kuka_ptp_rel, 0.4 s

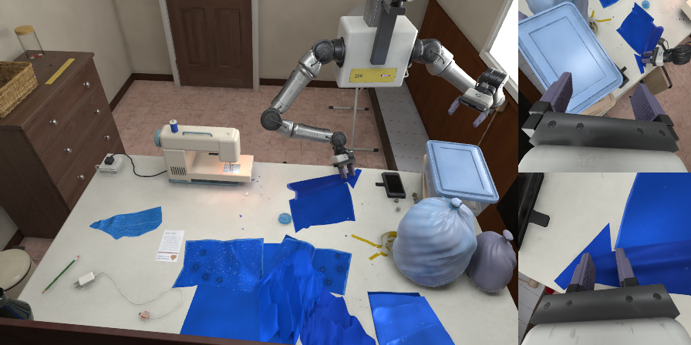R joints 31 43 -87 121 -6 -62 -110, 359 -107 26, 61 28 -75, 41 -91 0, 35. L joints 25 53 0 133 -95 86 -5, 423 272 391, 43 -59 -68, -81 -59 -1, 94. Torso joints 375. Base. Camera 1559 -539 1186, -73 1 -69, 2 100 -1

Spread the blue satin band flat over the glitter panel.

R: PTP_REL {A1 -0.42, A2 -0.41, A3 -0.13, A4 -1.04, A5 -0.63, A6 0.62, A7 0.32}
R: GRIP(0.0)
L: PTP_REL {A1 -0.10, A2 0.07, A3 0.13, A4 0.03, A5 0.09, A6 0.02, A7 -0.03}
